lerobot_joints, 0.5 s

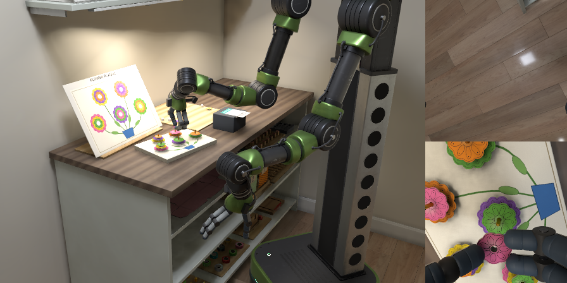R joints -6 12 101 -45 -102 -110, 540 -262 888, 1 -7 -100, -19 98 -8, 16, tips 0 -18 129, 12 15 130, -12 15 130. L joints 16 18 73 2 -114 -15, 566 326 765, 32 -11 -94, -95 -7 -31, 126, tips 0 75 145, 12 -74 147, -12 -74 147. Torso joints 628. Base. Camera 1011 1373 1538, -33 -86 -39, -94 35 1
{"right_j1.pos": -5.7, "right_j2.pos": 11.6, "right_j3.pos": 100.8, "right_j4.pos": -45.4, "right_j5.pos": -102.3, "right_j6.pos": -109.6, "right_grip.pos": 13, "right_thumb_x.pos": 0.0, "right_thumb_y.pos": -18.2, "right_thumb_z.pos": 129.1, "right_index_x.pos": 11.5, "right_index_y.pos": 14.9, "right_index_z.pos": 130.3, "right_middle_x.pos": -11.5, "right_middle_y.pos": 15.1, "right_middle_z.pos": 130.1, "left_j1.pos": 15.8, "left_j2.pos": 18.4, "left_j3.pos": 73.3, "left_j4.pos": 1.8, "left_j5.pos": -114.2, "left_j6.pos": -14.8, "left_grip.pos": 100, "left_thumb_x.pos": 0.0, "left_thumb_y.pos": 75.2, "left_thumb_z.pos": 145.4, "left_index_x.pos": 11.5, "left_index_y.pos": -74.1, "left_index_z.pos": 146.5, "left_middle_x.pos": -11.5, "left_middle_y.pos": -74.1, "left_middle_z.pos": 146.5, "t1.pos": 628.1, "forward.pos": 0.0, "left.pos": 0.0, "turn_left.pos": 0.0}

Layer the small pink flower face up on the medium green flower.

{"right_j1.pos": -6.3, "right_j2.pos": 10.0, "right_j3.pos": 99.2, "right_j4.pos": -46.2, "right_j5.pos": -100.1, "right_j6.pos": -107.6, "right_grip.pos": 1, "right_thumb_x.pos": 0.0, "right_thumb_y.pos": -15.2, "right_thumb_z.pos": 128.1, "right_index_x.pos": 11.5, "right_index_y.pos": 13.9, "right_index_z.pos": 130.3, "right_middle_x.pos": -11.5, "right_middle_y.pos": 13.0, "right_middle_z.pos": 129.1, "left_j1.pos": 15.8, "left_j2.pos": 18.4, "left_j3.pos": 73.3, "left_j4.pos": 1.8, "left_j5.pos": -114.2, "left_j6.pos": -14.8, "left_grip.pos": 100, "left_thumb_x.pos": 0.0, "left_thumb_y.pos": 75.2, "left_thumb_z.pos": 145.4, "left_index_x.pos": 11.5, "left_index_y.pos": -74.1, "left_index_z.pos": 146.5, "left_middle_x.pos": -11.5, "left_middle_y.pos": -74.1, "left_middle_z.pos": 146.5, "t1.pos": 628.1, "forward.pos": -0.1, "left.pos": 0.0, "turn_left.pos": 0.0}
